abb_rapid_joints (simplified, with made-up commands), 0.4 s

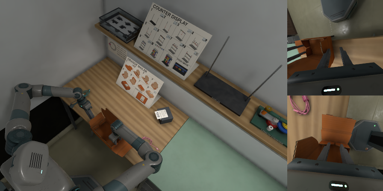R joints 79 17 -101 102 77 -79 -1, 531 -15 885, 0 -2 -100, -100 3 0, 42. L joints 59 62 -78 106 97 -60 34, 528 268 894, -1 -50 -87, 3 87 -50, 40. Torso joints 789. Base. Camera 145 -397 2308, 49 30 -82, 64 -76 11
T_ROB_R: MoveAbsJ [79.4,17.4,-101.3,102.2,76.7,-79.2,-1.3], v10, fine, tool0;
T_ROB_R: g_MoveTo 41.8;
T_ROB_L: MoveAbsJ [59.2,61.8,-77.9,105.7,96.8,-60.5,33.6], v10, fine, tool0;
T_ROB_L: g_MoveTo 39.7;
Set_torso [789.4];
Set_base [0.0,0.0,0.0];

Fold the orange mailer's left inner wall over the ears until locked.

T_ROB_R: MoveAbsJ [78.9,17.5,-101.6,101.8,76.2,-78.7,-1.4], v10, fine, tool0;
T_ROB_R: g_MoveTo 42.5;
T_ROB_L: MoveAbsJ [60.2,58.5,-79.8,107.4,93.6,-59.1,39.4], v100, fine, tool0;
T_ROB_L: g_MoveTo 35.7;
